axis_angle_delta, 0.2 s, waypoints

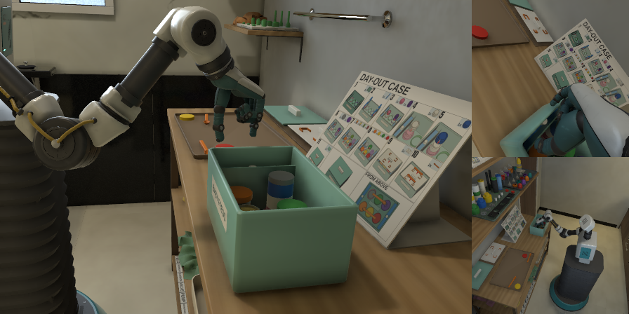R 566 -318 949, 0 -7 -100, 92 38 -2, 44, tips 15 6 124, 15 88 125, 6 43 74, -10 40 66, -22 39 60. Base. Camera 358 -1093 1186, 24 91 -34, 97 -24 4

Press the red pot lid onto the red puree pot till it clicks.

position: 0.3 2.5 -0.2; rotation: -0.84 -0.38 -0.40 10.1; gripper: 4.6; thumb: 0.0 -0.2 0.0; index: 0.0 0.2 0.0; middle: 0.0 0.1 -0.1; ring: 0.0 0.0 0.0; little: 0.0 0.0 0.0
base: 0.0 -0.1 -0.1
